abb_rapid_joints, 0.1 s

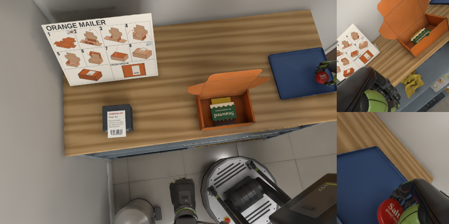R joints 86 101 -103 114 66 -39 30, 383 -477 55, 1 1 -100, 100 -9 1, 50, tips 15 16 124, 21 81 126, 4 81 125, -13 74 122, -28 76 109. L joints 39 113 -36 134 109 -44 -3, 328 328 202, 1 0 -100, -86 51 -1, 0, tips 15 -43 124, 21 -53 125, 4 -50 125, -13 -51 121, -28 -53 110. Torso joints 437. Base. Camera 421 349 1026, 20 -14 -97, -53 -85 1
T_ROB_R: MoveAbsJ [85.6,100.9,-103.2,114.2,65.9,-39.0,29.5], vmax, fine, tool0;
T_ROB_R: g_MoveTo 50.1;
T_ROB_R: Set_thumb [14.7,15.9,124.3];
T_ROB_R: Set_index [21.4,80.5,125.6];
T_ROB_R: Set_middle [4.2,81.4,125.4];
T_ROB_R: Set_ring [-12.7,74.3,121.6];
T_ROB_R: Set_little [-27.9,76.4,109.1];
T_ROB_L: MoveAbsJ [39.4,113.3,-36.3,133.9,108.5,-44.3,-3.2], vmax, fine, tool0;
T_ROB_L: g_MoveTo 0.0;
T_ROB_L: Set_thumb [14.8,-43.4,124.1];
T_ROB_L: Set_index [21.4,-53.5,125.3];
T_ROB_L: Set_middle [3.7,-50.0,125.2];
T_ROB_L: Set_ring [-13.0,-51.0,121.5];
T_ROB_L: Set_little [-27.6,-52.9,109.6];
Set_torso [437.0];
Set_base [0.0,0.0,0.0];

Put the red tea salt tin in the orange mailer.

T_ROB_R: MoveAbsJ [86.1,101.5,-101.5,115.0,67.3,-41.0,28.6], vmax, fine, tool0;
T_ROB_R: g_MoveTo 35.4;
T_ROB_R: Set_thumb [15.9,37.1,120.3];
T_ROB_R: Set_index [20.0,65.9,123.6];
T_ROB_R: Set_middle [4.0,73.4,124.1];
T_ROB_R: Set_ring [-12.7,74.1,121.6];
T_ROB_R: Set_little [-27.9,76.2,109.1];
T_ROB_L: MoveAbsJ [39.4,113.3,-36.4,133.9,108.6,-44.2,-3.3], vmax, fine, tool0;
T_ROB_L: Set_thumb [15.6,-47.1,123.0];
T_ROB_L: Set_index [21.3,-51.2,124.6];
T_ROB_L: Set_middle [3.8,-49.2,124.8];
T_ROB_L: Set_ring [-13.0,-50.9,121.5];
T_ROB_L: Set_little [-27.6,-53.4,109.6];
